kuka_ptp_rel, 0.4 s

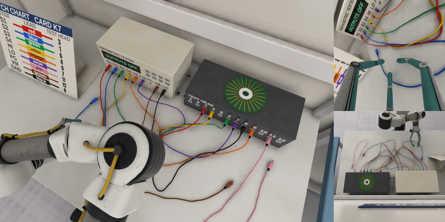R joints 114 3 -99 126 -125 90 112, 460 139 54, 71 18 -68, -66 -17 -73, 45, tips 0 -24 200, 26 17 200, -26 17 200. Torso joints 254. Base. Camera 386 -288 724, 40 21 -89, 47 -88 0

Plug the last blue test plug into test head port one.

PTP_REL {A1 0.23, A2 0.10, A3 0.62, A4 0.06, A5 0.54, A6 0.30, A7 -0.28}
GRIP(35.7)
SET_index({index_x -1.5, index_y -0.8, index_z -0.1})
SET_middle({middle_x 0.8, middle_y -0.9, middle_z -1.0})
